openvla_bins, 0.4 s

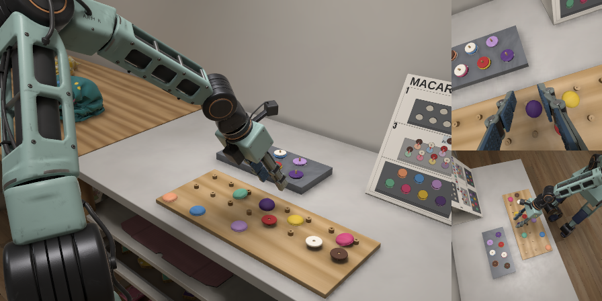R 102 60 1088, 42 56 71, 68 31 -66, 44. Camera 1421, -3 -90 -44

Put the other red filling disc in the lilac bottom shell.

120 159 83 129 142 136 80
